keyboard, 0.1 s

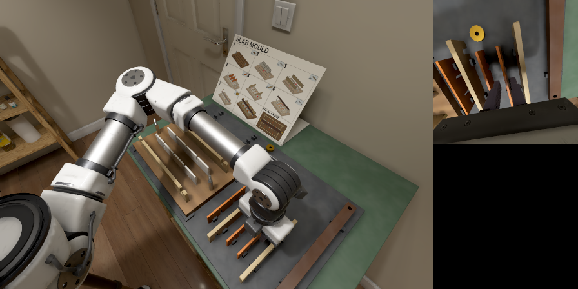R 83 525 175, 0 100 0, 64 0 -77, 21. Base. Camera 596, -3 74 67, 100 4 0

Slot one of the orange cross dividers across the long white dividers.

> f5
